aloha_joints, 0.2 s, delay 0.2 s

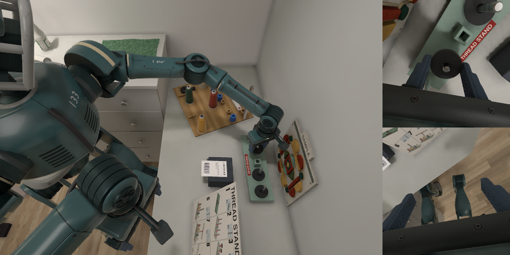R joints 112 32 -87 105 -68 99 -105, 399 -99 374, 0 0 -100, 0 -100 0, 110. L joints 80 34 -99 45 95 -74 -34, 601 350 86, -1 0 -100, -70 -71 0, 49. Torso joints 277. Base. Camera 553 -143 858, -26 51 -82, 91 41 -4
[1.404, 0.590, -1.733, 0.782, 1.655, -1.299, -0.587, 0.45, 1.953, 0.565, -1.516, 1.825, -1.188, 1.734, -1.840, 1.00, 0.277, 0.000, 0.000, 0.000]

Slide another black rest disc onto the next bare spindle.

[1.323, 0.524, -1.741, 0.655, 1.673, -1.227, -0.646, 0.40, 1.950, 0.566, -1.518, 1.830, -1.192, 1.730, -1.839, 1.00, 0.279, 0.000, 0.000, 0.000]
